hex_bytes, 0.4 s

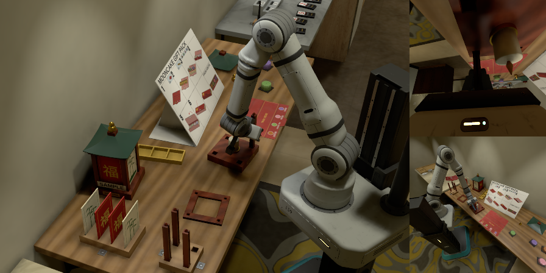R 182 1157 1462, 37 70 61, -86 1 51, 15. Base. Camera 1242, 0 62 78, 100 -1 0

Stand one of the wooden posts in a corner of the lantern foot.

800800800800800800B73800800800
